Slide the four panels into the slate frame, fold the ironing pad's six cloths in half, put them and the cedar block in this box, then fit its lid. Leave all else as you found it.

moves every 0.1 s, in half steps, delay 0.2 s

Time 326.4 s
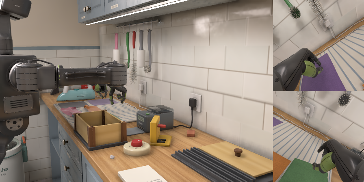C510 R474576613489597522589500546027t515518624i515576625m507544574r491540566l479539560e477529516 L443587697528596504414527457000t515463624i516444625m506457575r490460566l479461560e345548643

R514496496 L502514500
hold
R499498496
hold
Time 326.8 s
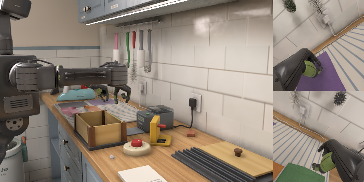C510 R477576613490597523590499544028t515517624i515577625m507544574r491540566l479539560e477529515 L444591698528596505414527457000t515463624i516444625m506457575r490460566l479461560e348550642

hold
L499500496
L499502496
L499504496
L499504496
L499504496
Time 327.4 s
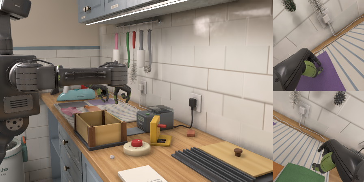C510 R477576612490597523590499544028t515517624i515577625m507544574r491540566l479539560e478529514 L444592698528596505414527457000t515463624i516444625m506457575r490460566l479461560e348550642

L499504496
L499504496
hold
L508504489
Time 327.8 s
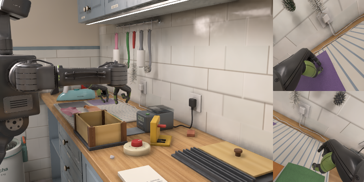C510 R477576612490597523590499544028t515517624i515577625m507544574r491540566l479539560e477529515 L444593698528596505414528457000t515463624i516444625m506457575r490460566l479461560e348551642

L519504479
L528504473t500501501
L530502471
L527502463t502502501
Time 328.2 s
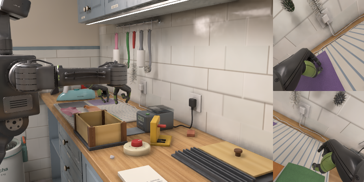C510 R477576613490597523590499544028t515517624i515577625m507544574r491540566l479539560e477529515 L447593696528596505414528457000t513462624i516444625m506457575r490460566l479461560e350551641

L525502455t503502501
L522502450
L520502450t504503501
L521502452
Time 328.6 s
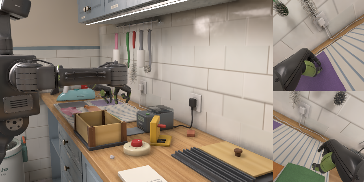C510 R477576612490597523590499544028t515517624i515577625m507544574r491540566l479539560e477529515 L453593687528596505414528457000t514462624i516444625m506457575r490460566l479461560e350551641

L520504450t503504501
L520504450
L521504452
L522504450t502504501
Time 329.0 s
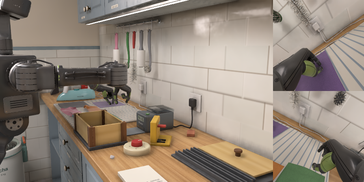C510 R477576612490597523590499544028t515517624i515577625m507544574r491540566l479539560e478529515 L457593678528596505414528457000t515462624i516444625m506457575r490460566l479461560e350553640

L522504450
L520504450
L521504452t503504501
L521504452
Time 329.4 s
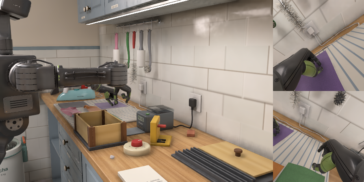C510 R477576612490597523590499544028t515517624i515577625m507544574r491540566l479539560e478529515 L461593670528596505414528457000t515463624i516444625m506457575r490460566l479461560e352554639

L522504450t503504501
L520504450t502504501
L520504450
L517504457
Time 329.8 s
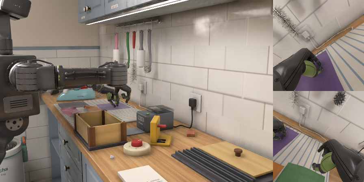C510 R477576612490597523590499544028t515517624i515577625m507544574r491540566l479539560e477529515 L466593661528596505414528457000t515463624i516444625m506457575r490460566l479461560e356556637

L516504463
L513504470
L508504476
R500498498 L503504483
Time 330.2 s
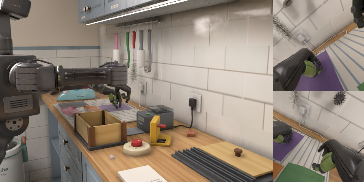C510 R477576612490597523590499544028t515517624i515577625m507544574r491540566l479539560e477529515 L470593653528596505414527457000t515464624i516444625m506457575r490460566l479461560e358557636

hold
hold
R497500505 L499496496t502505501i500498501
R496500515500502500500 L498486498t502509501i499494501
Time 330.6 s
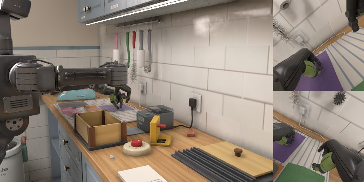C510 R477576612490597523590499544028t515517624i515577625m507544574r491540566l479539560e477529515 L471593651528596505414527457000t515464624i516444625m506457575r490460566l479461560e359557635

R494502525 L496472503t501509500i499495500
R490504536 L492462511498500500500t499504500i499495500
R485508547500502500500 L484466527493500505500t498501499i499495500
R484508553 L476476542487502510500t498502499i499494500
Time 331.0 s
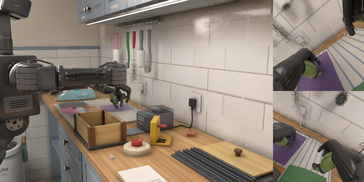C510 R477576617490597523590499544028t515517624i515577625m507544574r491540566l479539560e475529520 L470589652528596505414527457009t517472625i516439625m506457575r490460566l479461560e359555637

R484508555500502500500 L472482551483504511500t499503500i500494500
R486508555 L470486553482504511500t500504500i500495500
R486508555500504498500 L468488554482504513500t500505500i500494500
R486508553 L470488551482504513500
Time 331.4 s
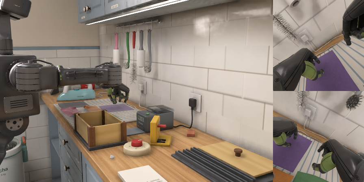C510 R474579629489597522591500543028t515517624i515577625m507544574r491540566l479539560e468530532 L465585661521598494411517457015t515474625i515432626m506457575r490460566l479461560e359550639

R487506547502502500500 L475490545483504511500t500505500i500495500
R490504538502502500500 L480490538487504508500t500505500i500496500
R494502525 L486492525491502507500i500497500
R494500515 L488494516495502505500
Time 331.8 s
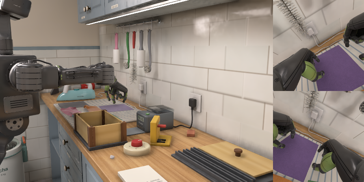C510 R471581641490597522591500541028t515517624i515577625m507544574r491540566l479539560e459531543 L459583672512597480409503458023t515480624i515426626m506457575r490460566l479461560e364544638

R497498507 L493494505
hold
R499498496
hold
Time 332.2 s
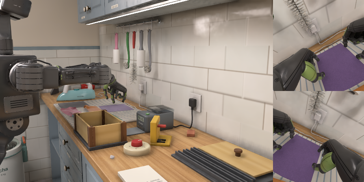C510 R471581644491597522591500540028t515517624i515577625m507544574r491540566l479539560e456532545 L457582675509597477408499460027t515483624i515424626m506457575r490460566l479461560e366542637

hold
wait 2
L497498494
hold
hold
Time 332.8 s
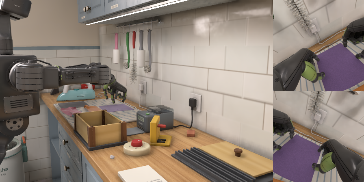C510 R471582644491597523591500540028t515517624i515577625m507544574r491540566l479539560e456532545 L457582675509597477409499460027t515483624i515424626m506457575r490460566l479461560e366542637

hold
R501502496 L500500498
R504506497 L502504498
R506512499 L506510499
R506518499 L508516501
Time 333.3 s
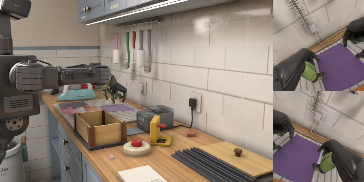C510 R471582644491597523591499540028t515517624i515577625m507544574r491540566l479539560e456532545 L457583676509597477409499459027t515483624i515424626m506457575r490460566l479461560e366543637

R508524499 L508520501
R510526500502502500500 L508524501
R506526499 L504524499
R501522496 L502520498m500499500
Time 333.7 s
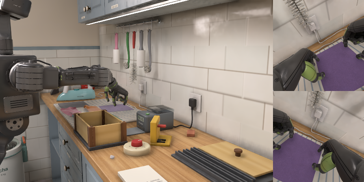C510 R473589645491597523592499540028t515517624i515577625m507544574r491540566l479539560e454535546 L459589677509597477409499460027t515483624i515424626m506457575r490460566l479461560e371543634

R501514496 L497514496
R499510496 L497506494
L497502494
hold
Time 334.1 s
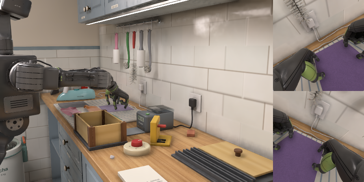C510 R473592645491597523592499540028t515517624i515577625m507544574r491540566l479539560e454537547 L459592677509597477409499460028t515483624i515424626m506456574r490460566l479461560e372544633

hold
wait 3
L497494492
R499496494
hold
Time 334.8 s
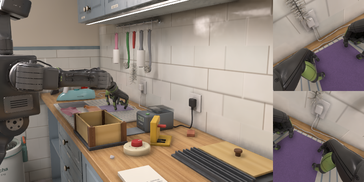C510 R473592645491597523592499540028t515517624i515577625m507544574r491540566l479539560e454537547 L460592677509597477409499460028t515483624i515424626m506456574r490460566l479461560e372544633

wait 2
R499498496
R499502496 L497500494
R499504496 L497504494
R499506496 L497506496
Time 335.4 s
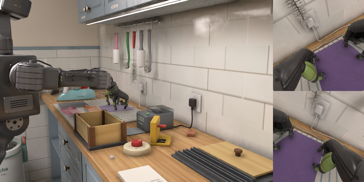C510 R473592645491597523592499540028t515517624i515577625m507544574r491540566l479539560e454537546 L459592677509597477409499460028t515483624i515424626m506456574r490460566l479461560e372544633

R499506496 L499504496
L499504494
L499506494
hold
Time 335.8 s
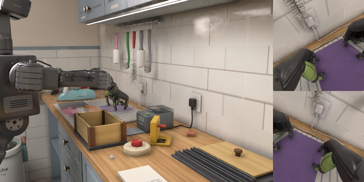C510 R473593645491597523592499540028t515517624i515577625m507544574r491540566l479539560e454538547 L459593677510597477409499460028t515483624i515424626m506456574r490460566l479461560e373544633

Ri500499501
hold
Ri499499500
Rt500505499i500496499 Lt500496500i500504500
R497508496t501511498i501489498m500500498r499500498l500500498 Lt501490499i501510499m500500498r500499498l500500498
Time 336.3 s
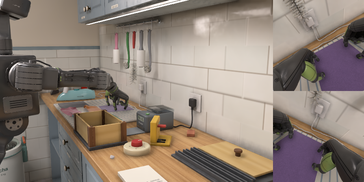C510 R473593645491597524592499540028t515517624i515576626m507544574r491540566l479539560e454538547 L459593677510597477409499460028t515483624i515424625m506456574r490460566l479461560e373544633

Rt501518497i502483497m500500497r500500497 L497508496t501483497i501517497m500500497r500500497
Rt501516497i502484497m500500497r500500497l501500497 Lt501481496i501516496m500500497r500500497l501500497
Rt500512498i501487497m500500497r500500497 Lt501483497i501512497m500500497r500500497
Rt500505499i500495499m500500497r500500497l501501498 Lt500492499i501503500m500500497r500500497l501499497
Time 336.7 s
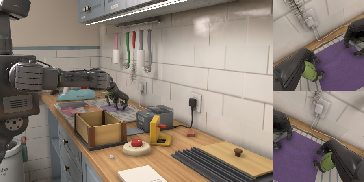C510 R473593645491597523592499540006t516532622i517562623m507544571r490540563l479539557e453538547 L459594677509597477409499460009t516471623i516440623m506456572r490460563l479461557e373544632

R499504496t499500501i499500501m500500497r500500497l501501498 Lt499499501i500498502m500500497r500500497
Rt499498502i499504502m500500497r500500497l500500498 L499504496t499502501m500500497r500500497l500500498
R502506498t499497502m500500497r500501498l500500498 L499506496i499497501m500500497l500500498
Ri499504502l500501499 Lt499502501i499497501r499499499l500499499
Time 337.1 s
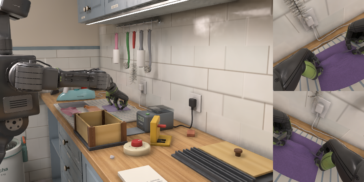C510 R473593645491597524592499540000t516536622i516558623m507544567r490540559l479540554e453538547 L459594677510597477409499460001t517465622i517442623m506456567r491460559l479460554e373544632

Rt499496502m500500501r499501501l500501500 L497508496t499503501m500500501r499499501l500499500
Rm499500502r499501502l500500502 Lt499504502i499496502m500500502l500500502
R499508496t499496501i499504501r500500502 Lm500500502r500500502
Rt499493501i499507501m500500502r500500502 Lt499507502i499493502m500501503r500500503l501501502
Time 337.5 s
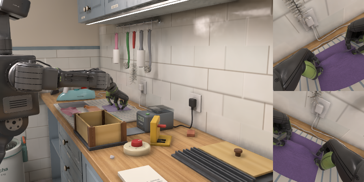C510 R473593645491597524592499540001t516536623i516559624m506544567r490541560l478540555e453538547 L459594677510597477409500460001t516465623i516442624m506456567r490459560l479460554e373544632

Rt499490501i499509501m500500502r500499505l500500502 Lt499509501i499490501m500500505r500500504l501502503
Rt499489502i499510502m500500502 Lt499510501i499490501m500500505
R499506496t499489502i499510502m500500502r500499503l500500502 Lt499510501i499490501m500500502r500500502l500501502
Rt499489502i499510502m500500502r500500502l500500502 Lt498510502i498491502m500500502r500500502
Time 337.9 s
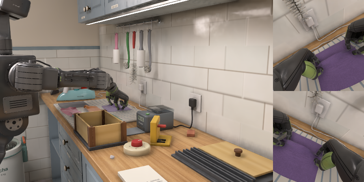C510 R473593645491597524592499540006t516532623i516562624m506544569r490540564l478540557e453538547 L460594677510597477409500460006t516468623i516438624m506457572r490459564l479461557e373544632

Rt498490502i498510502m500500502 Lt498510502i498491501l500500501
Rt498490502m500500502 Lt498510502i498491501l500499501
Rt499502500i499500500m500500503l501499501 L495510497t499499500i500501500
Rt500512498i501491498m499500500r500500498l501499499 Lt500491498i501510498m500500498r500500498l500499499
